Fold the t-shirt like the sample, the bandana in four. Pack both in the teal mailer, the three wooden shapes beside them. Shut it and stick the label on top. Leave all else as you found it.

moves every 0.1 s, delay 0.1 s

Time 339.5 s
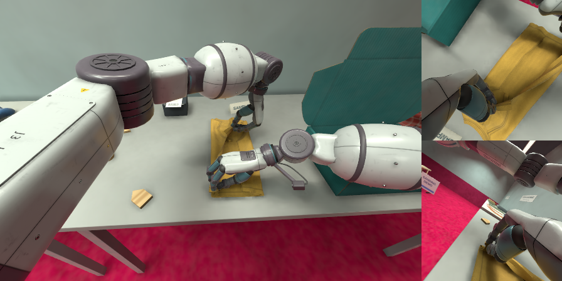C542 R505613322453588500412453499000t523552651i532568654m506565652e653553279 L527608390434571523433430523000t522447651i530431654m506434652e456537324 E495542

R500505500 L500509500500504500500e499511500
L500505500500502500500
hold
hold
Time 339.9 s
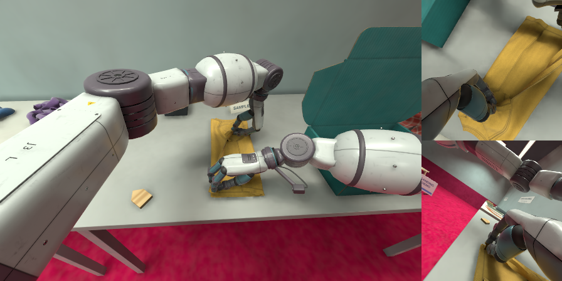C542 R505615322451587500413451500000t523552651i532568654m506565652e654555277 L527612390435571527434430527000t522447651i530431654m506434652e456542324 E495542

hold
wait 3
R501502500500499498500t501519492i497484493m500497498 L498499500t502482493i500516494m501504499
R502503500500498494500t500508497i498491497m500501500 L497498501t501492497i500509497m501500500
R502502500500499491500t499494501i499503500m500508502e494478513 L496497502t500507501i500498499m500494501
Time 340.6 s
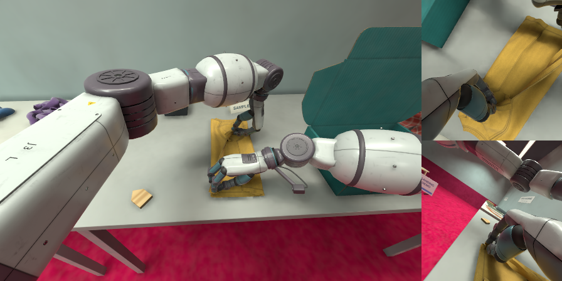C542 R506615322452588499412452499000t522552651i530568654m506565652e653554279 L527611390435571527435430528000t522447651i530431654m506434653e456542324 E495542

R500499500500500489500t500492502m500506502 L497497501t499508502i499498500m499495502
R500498500500500487500t500488502i500507500m500509502 L497497501t499512502i499494500m499491502
R499498500500500485500t500491502i500504500m500503501 Lt500508502i500496501m500496501
R498498500500500484500t500488501i500505500m500505500 L500498501t500507501i500494501m500494500
